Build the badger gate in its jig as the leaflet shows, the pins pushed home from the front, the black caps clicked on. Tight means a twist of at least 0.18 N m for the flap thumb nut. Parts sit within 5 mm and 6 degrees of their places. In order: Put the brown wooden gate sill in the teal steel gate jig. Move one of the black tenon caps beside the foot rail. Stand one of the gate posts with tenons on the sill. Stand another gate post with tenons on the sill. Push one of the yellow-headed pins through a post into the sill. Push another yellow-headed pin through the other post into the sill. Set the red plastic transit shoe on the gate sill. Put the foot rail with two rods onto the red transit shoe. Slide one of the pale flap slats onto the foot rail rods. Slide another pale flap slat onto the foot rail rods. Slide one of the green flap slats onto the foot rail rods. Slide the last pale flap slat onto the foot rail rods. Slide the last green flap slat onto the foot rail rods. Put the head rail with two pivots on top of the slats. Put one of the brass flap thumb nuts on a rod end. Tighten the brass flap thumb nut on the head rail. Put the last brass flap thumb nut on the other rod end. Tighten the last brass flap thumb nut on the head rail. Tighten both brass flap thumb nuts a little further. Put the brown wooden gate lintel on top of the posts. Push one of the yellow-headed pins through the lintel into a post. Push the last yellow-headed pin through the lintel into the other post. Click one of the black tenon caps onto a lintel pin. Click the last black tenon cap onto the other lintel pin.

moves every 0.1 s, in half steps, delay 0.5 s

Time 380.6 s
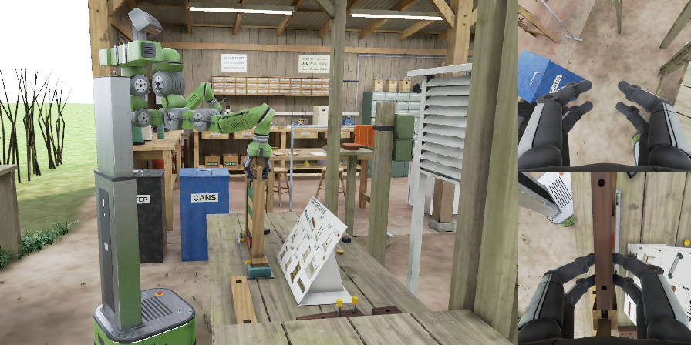C510 R498577658489598519598508516017t519483646i518516646m482517646r482483646e444522694 L442537913537582544548523416037t518527647i518474646m482474646r482526646e369525840

R496500500504500500500
R498506498506500499500
R498512496506500499500
R498518496504500500500
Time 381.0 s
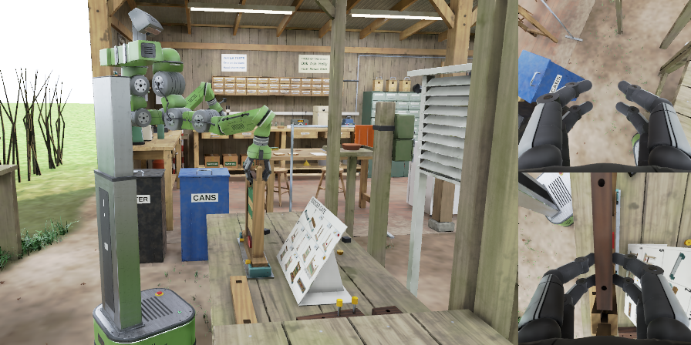C510 R498578658489598519598508516017t519483646i518516646m482517646r482483646e444523694 L442537913537582544548523416037t518527647i518474646m482474646r482526646e369525840

R498520498
R496516500
R496510500
Rt499525488i501462478m501462476
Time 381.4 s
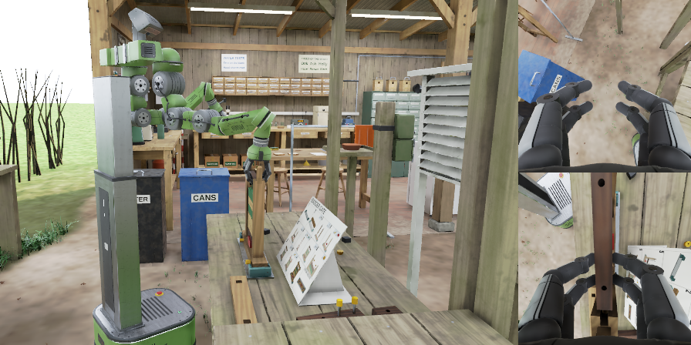C510 R498579658489597521598508516017t519483646i518516646m482517646r482483646e444523693 L441537913537582544548523416037t518527647i518474646m482474646r482526646e369525840

hold
hold
R496498500
R496490502496500500500
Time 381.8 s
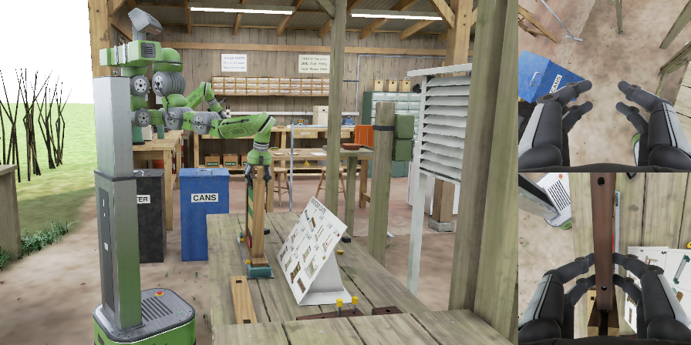C510 R498583658489597523598507516017t519483646i518516646m482517646r482483646e445525692 L441537913537582544548523416037t518527647i518474646m482474646r482526646e369525840

R496482502494500499500
R496476502
R496476502496500498500
R496482504
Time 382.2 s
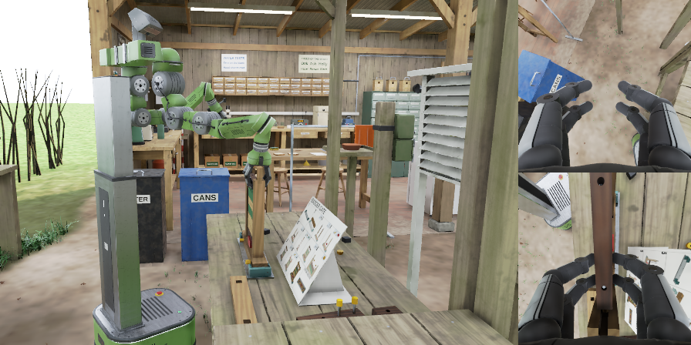C510 R498583658489597523598507516017t518483646i518516646m482517646r482483646e445525692 L441537913537582544548523416037t518527647i518474646m482474646r482526646e369525840

R496488502
hold
hold
R498502502496500500500
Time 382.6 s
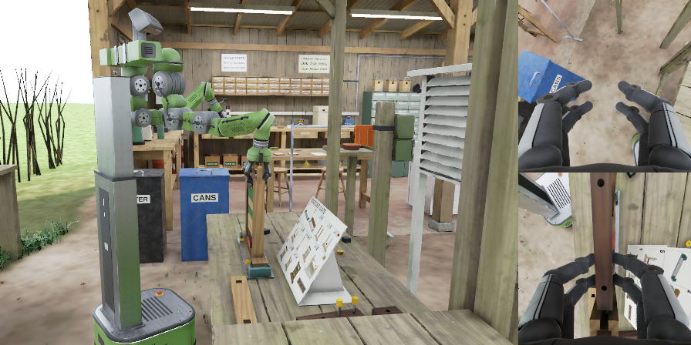C510 R498580658490597520599507516017t518483646i518516646m482517646r482483646e444524693 L442537913537582544548524416037t518527647i518474646m482474646r482526646e369525840

R497504506492498501500
R497510506
R496516504498500498500
R496518500
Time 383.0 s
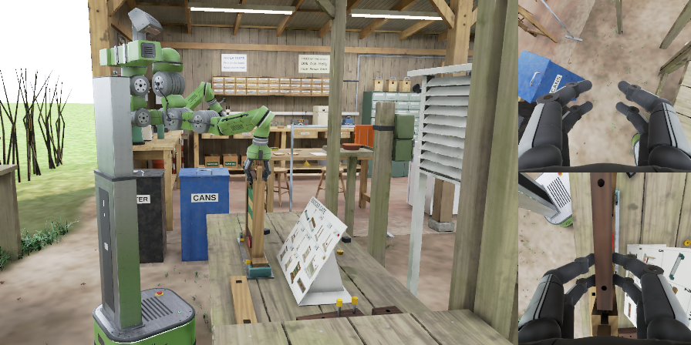C510 R498579659490598519599507516018t518483646i518516646m482517646r482483646e444523694 L441537913537582544548523416037t518527647i518474646m482474646r482526646e369525840

R496514498502500500500
R496512500
hold
hold
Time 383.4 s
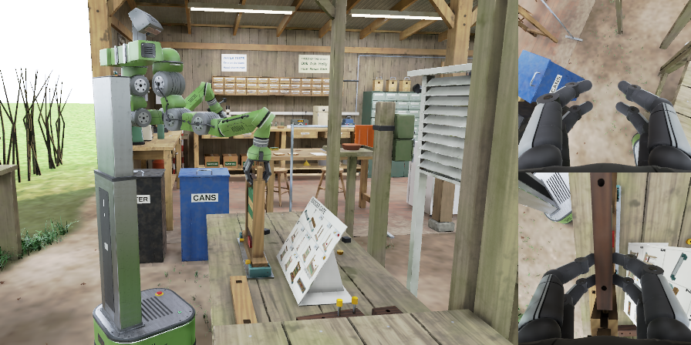C510 R498581659489598516598508516017t518483646i518516646m482517646r482483646e443525696 L442537913537582544548523416037t518527647i518474646m482474646r482526646e369525840

hold
R496500502502500502500
R496492500504500502500
R498484498506500501500
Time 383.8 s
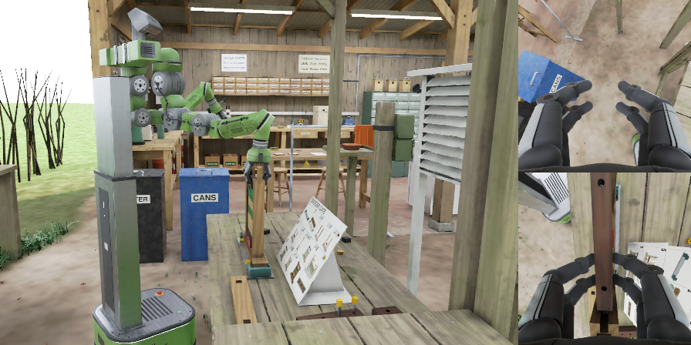C510 R498582659490598516598507516017t518483646i518516646m482517646r482484646e443527695 L441537913537582544548523416037t518527647i518474646m482474646r482526646e369525840

R498476496
R496480498
hold
hold
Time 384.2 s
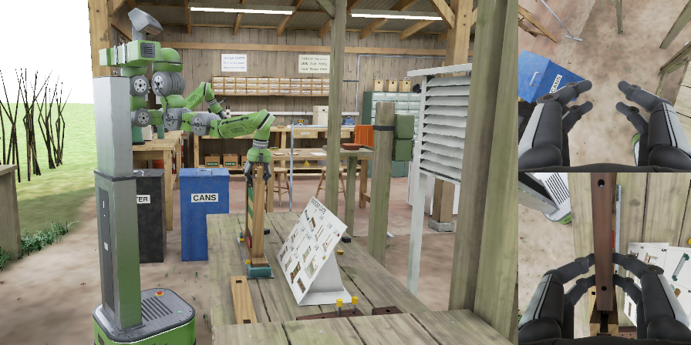C510 R498582659489598516598508516018t518483646i518516646m482517646r482484646e444526695 L441537913537582544548523416037t518527647i518474646m482474646r482526646e370525840

hold
hold
hold
hold
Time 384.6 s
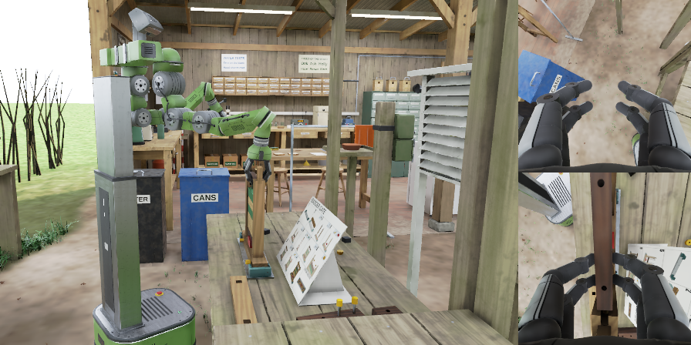C510 R498579658489598518598508516018t518483646i518516646m482517646r482484646e444524694 L442537913537582544548523416037t518527647i518474646m482474646r482526646e369525840

hold
hold
R496500498504500500500
R496506496508500501500
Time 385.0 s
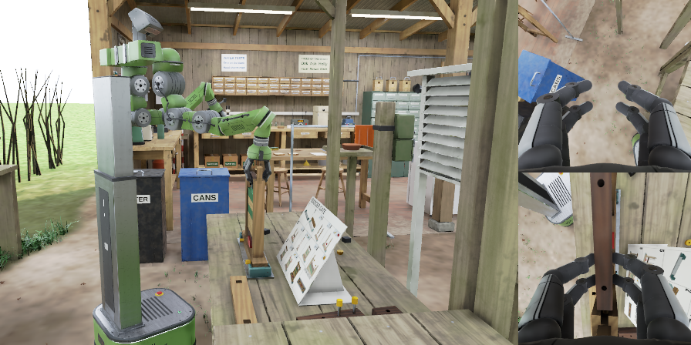C510 R498579658489598519598508516018t518483646i518516646m482517646r482484646e444524694 L442537913537582544548523416037t518527647i518474646m482474646r482526646e369525840

R496512496506500501500
R494516497504500502500
R496516498
R496514500
R496508502498500498500
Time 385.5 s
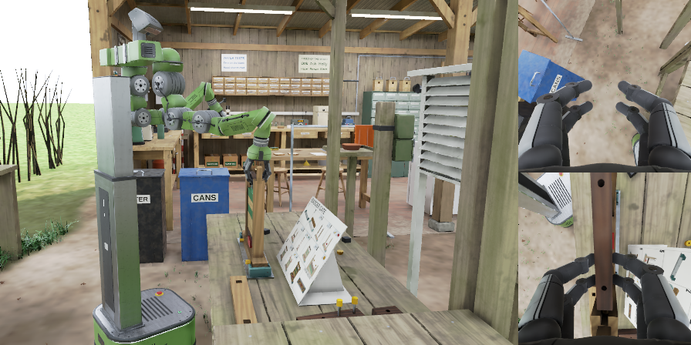C510 R498579658489597520598508516018t518483646i518516646m482517646r482484646e444523693 L441537913537582544548523416037t518527647i518474646m482474646r482526646e369525840

hold
hold
hold
hold
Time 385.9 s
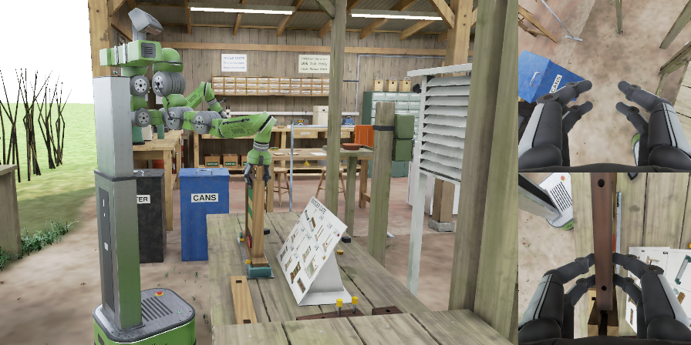C510 R498583658488596523598509516018t518483646i518516646m482517646r482483646e445524692 L442537913537582544548523416037t518527647i518474646m482474646r482526646e369525840

R498506502498500500500t500523490i500465481m500465479r500533483
R498514504494500499500t500519492i500471486m500470484r500527487
R496516504t500516494i500475489m500474487r500523490
R496516504t500514495i500478491m500477489r500520492
R498512502t500512496i500480493m500480491r500518493
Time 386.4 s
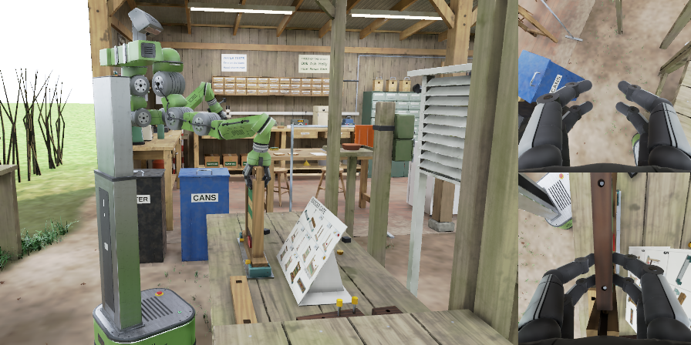C510 R498584658488597522598508516018t518483646i518516646m482517646r482483646e445526692 L442537913537582544548523416037t518527647i518474646m482474646r482526646e369525840

R498506500t500511496i500482493m500481491r500517493
R496502500t500511496i500484494m500483492r500516494
R496500500t500510497i500485494m500484493r500515495
hold
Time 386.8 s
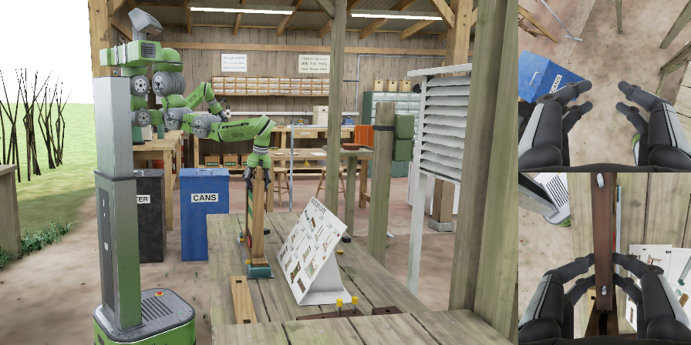C510 R498587659489597519598508515018t518482646i518516646m482517646r482483646e444528694 L442537913537582544548523416037t518527647i518474646m482474646r482526646e369525840

Ri500486495m500485494r500514495
Rt500507498i500489497m500489496r500511497
Rt500502499i500496499m500496499r500504499
Rt500499500i500501500m500501500r500499500
Rt500499500m500501500r500499500
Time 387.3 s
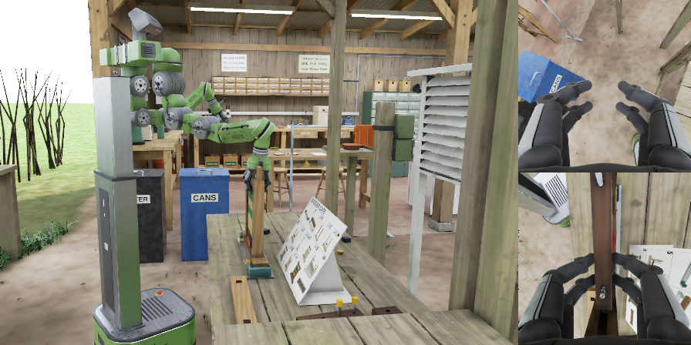C510 R498589659489597520598508515019t518481647i518516647m482517646r482482646e444529694 L441537913537582544548523416037t518527647i518474646m482474646r482526646e369525840

Rt500498500i500502500m500502500r500499500
Rt500498500i500502500m500502500r500498500
Rt500495500i500507500m500505500r500495500
Rt500490499i500512499m500511500r500489499
Rt500490499i500513499m500512500r500489499
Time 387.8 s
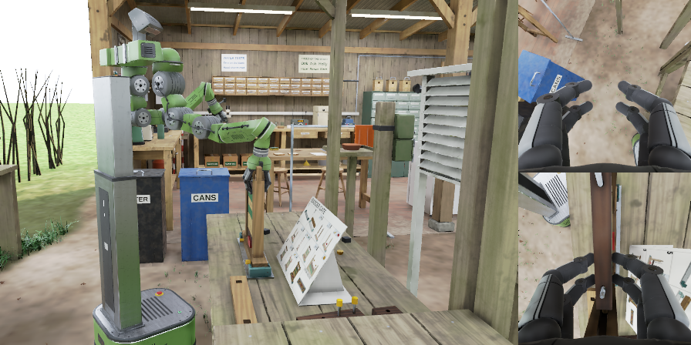C510 R498589659489597520598508515021t519480647i518517647m482518646r482481647e444529694 L441537913537582544548523416037t518527647i518474646m482474646r482526646e369525840

Rt500493500r500492500
Ri500504500
hold
R498496500
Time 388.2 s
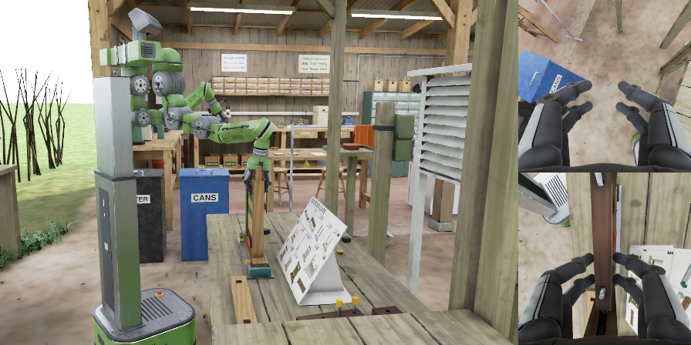C510 R498589659489597520598508516028t519477647i518521647m482521646r482478647e444530694 L442537913537582544548523416037t518527647i518474646m482474646r482526646e369525840

R498482498
R499466494
R503442490
R507428491500496498500
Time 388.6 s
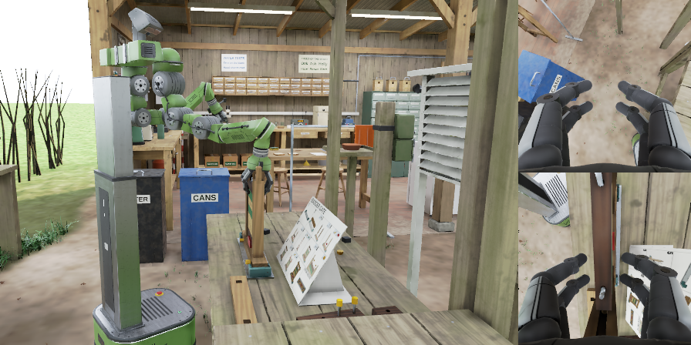C510 R498589659489597520598508516050t519467647i518533646m482532646r482467646e444530694 L441537913537582544548523416037t518527647i518474646m482474646r482526646e369525840

R512442515500486498500
R517470543502476500500e512470521 Le502502500
R520492558502468500500
R523504564500464498500
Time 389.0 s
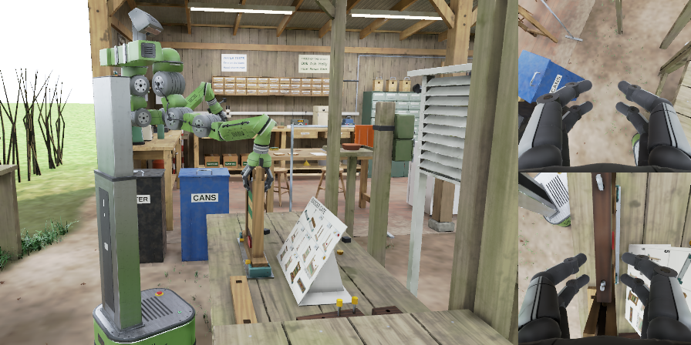C510 R499584658489597520598508516050t519467647i518533647m482533646r482467647e444528693 L442537913537582544548523416037t518527647i518474646m482474646r482526646e369525840

R525514564500464498500
R524514560500464498500
R522516558502464498500
R522518558502464496500
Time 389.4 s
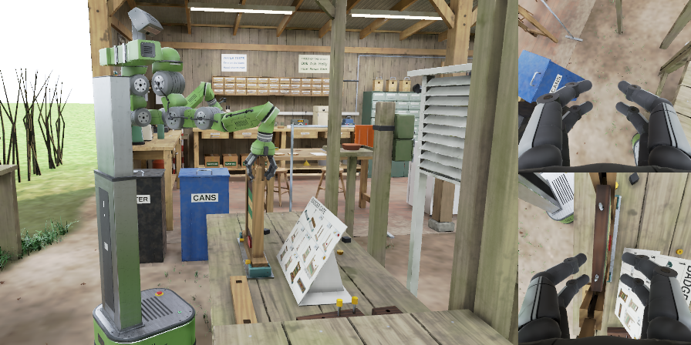C510 R502574663487597518596507528050t519467647i518533647m482533646r482467647e447520694 L441537913537582544548524416037t518527647i518474646m482474646r482526646e370525840

R520522556502464496500
R514526559502464498500
R510530559502464498500
R508532557502464496500
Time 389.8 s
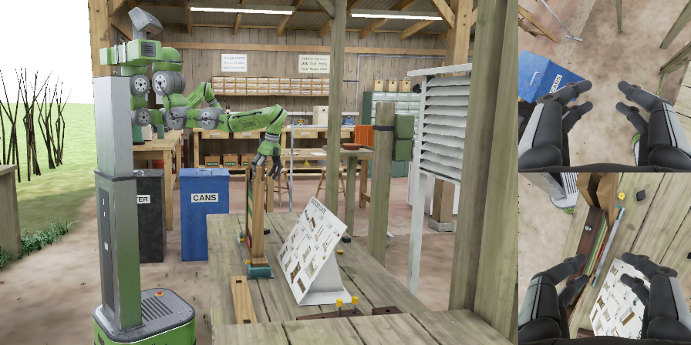C510 R508578676484598514584506554050t519467647i518533647m482533646r482467647e450520702 L442537913537582544548523416037t518527647i518474646m482474646r482526646e370525840

R506532554502464496500
R502534554502464496500
R497534553502464496500
R493536551502464496500
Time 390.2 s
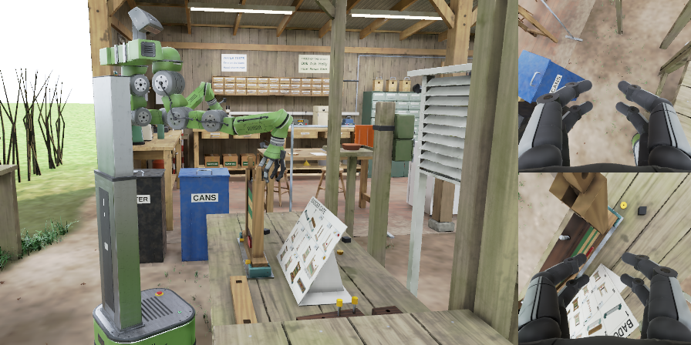C510 R513583689482598511566504575050t519467647i518533647m482533646r482467647e452523709 L442537913537582544548524416037t518527647i518474646m482474646r482526646e370525840

R489536549502464496500
R487536546502464496500
R484538542502464496500
R482540540502464496500
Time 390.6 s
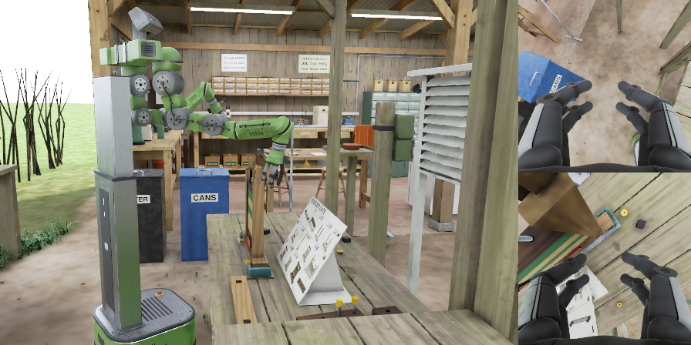C510 R515591701482598506543502590050t519467647i518533647m482533646r482467647e451528715 L442537913537582544548523416037t518527647i518474646m482474646r482526646e369525840

R478540537503464494500
R477540533503464494500
R477544531504464496500
R475544529504464496500
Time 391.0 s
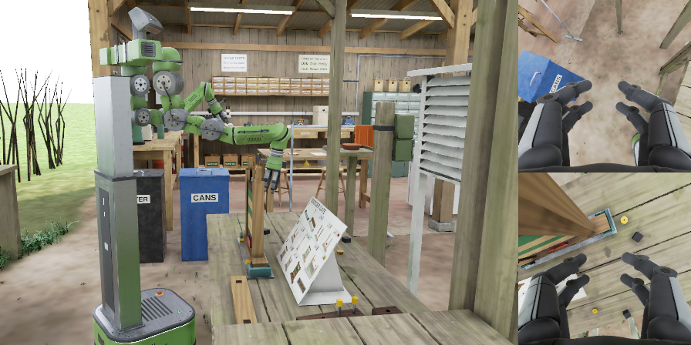C510 R513600711483599503517500599050t519467647i518533647m482533646r482467647e448533721 L442537913537582544548523416037t518527647i518474646m482474646r482526646e369525840

R475544529503464494500
R475546529503464494500
R475546527502466496500
R473546527502466496500
